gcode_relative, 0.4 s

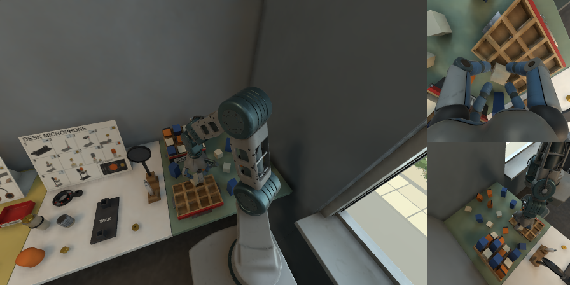R 460 97 101, 0 -1 -100, -10 100 -1, 49, tips 0 -35 158, 33 0 157, 0 33 158, -33 0 157. Base. Camera 17 141 780, 67 -19 -72, -27 -96 0

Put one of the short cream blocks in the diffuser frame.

G91 G1 X6.7 Y13.6 Z-1.1 A0.5 B-0.4 C16.7 S53.8
